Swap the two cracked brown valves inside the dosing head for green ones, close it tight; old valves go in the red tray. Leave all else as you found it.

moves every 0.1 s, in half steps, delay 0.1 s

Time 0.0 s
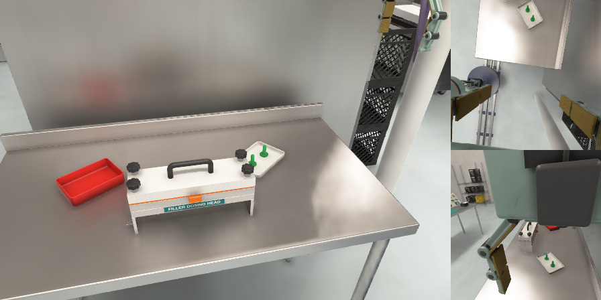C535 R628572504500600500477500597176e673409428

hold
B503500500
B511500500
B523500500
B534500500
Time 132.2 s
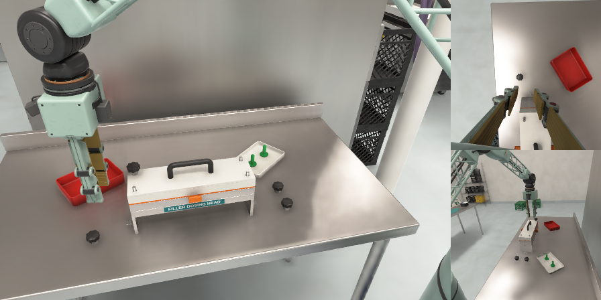C535 R427620396499600500501500600045e530481372

R534452539499578498500
R537458542501576497500
R540460546501576497500
R538472544499574498500
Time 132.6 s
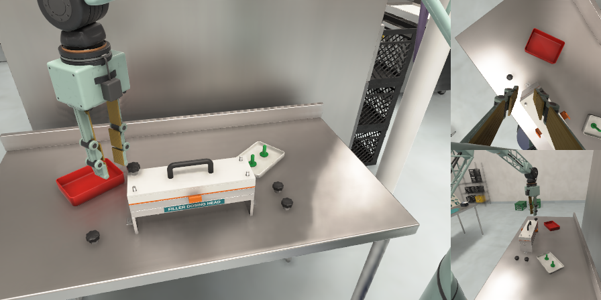C535 R435610404499600500555501583045e538474376

R535488541499570498500
R525508530501556497500
R513522515501532497500
R504524507
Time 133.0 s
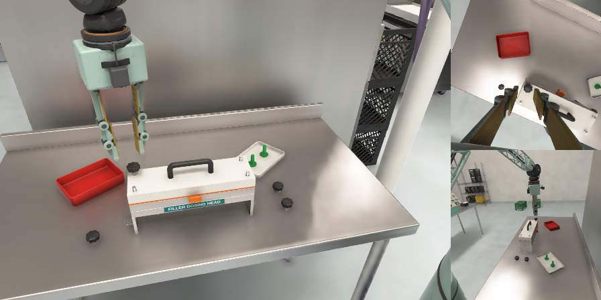C535 R442607413499600499589501546045e543471379

R501514502502502499500
hold
hold
hold
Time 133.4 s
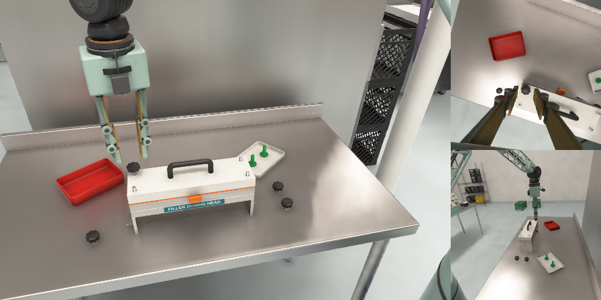C535 R443610414500600500591500541045e542472380

hold
hold
hold
R500516500
R500530500
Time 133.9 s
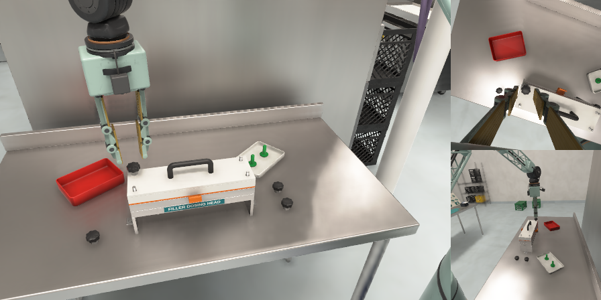C535 R443610414500600500591500541045e542471380

R500540500
R500538500
R500532500
R500524500
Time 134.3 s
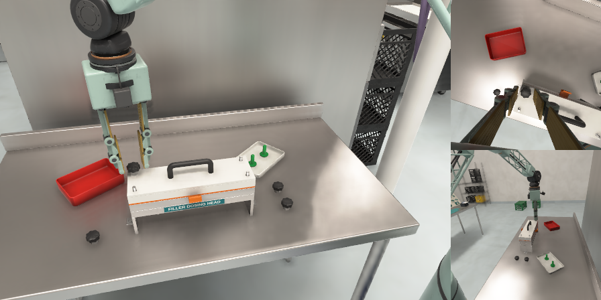C535 R443618414500600500591500541045e540474381

R500510500
R500504500
hold
R500500500500500500460
R500500500500500500460
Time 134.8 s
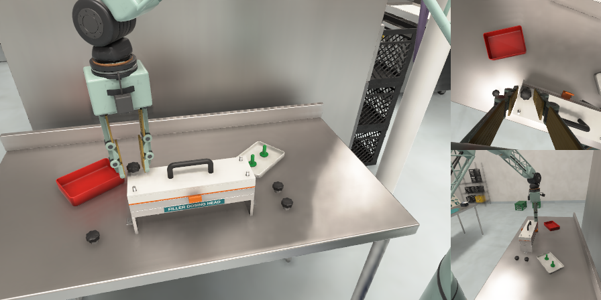C535 R443620414500600500591500541045e538475381

R500500500500500500460
R500500500500500500463
hold
hold
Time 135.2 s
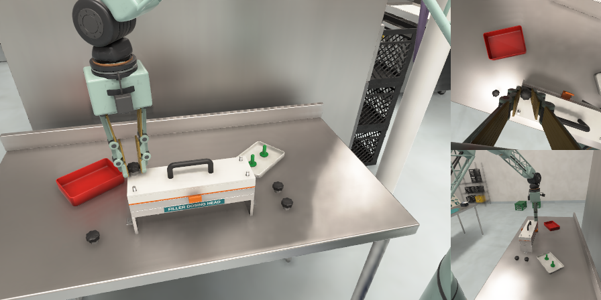C535 R443620414500600500591500541030e538475381

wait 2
R500500500500468500500
R500500500500436500500
R500500500500422500500
R500500500500422500500
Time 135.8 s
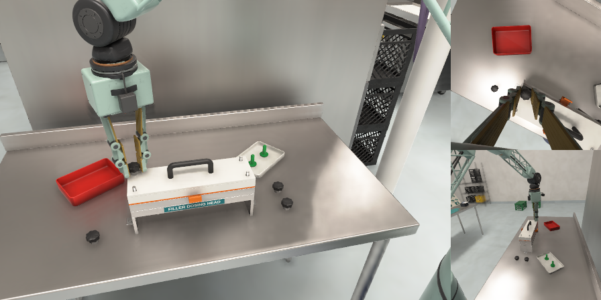C535 R443620414500600500579500561030e538475381

R500500500500424500500
R500500500500424500500
R500500500500422500500
R500500500500422500500
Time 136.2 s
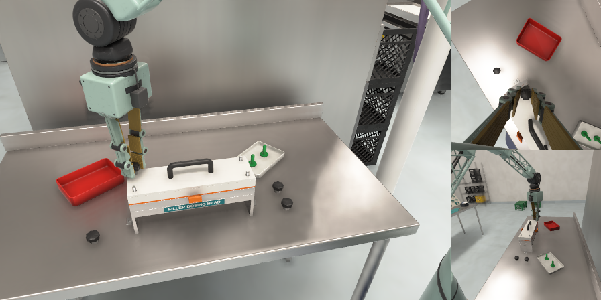C535 R443620414500600500533500594030e539475381

R500500500500422500500
R500500500499422498500
R500500500500424500500
R500500500500424500500
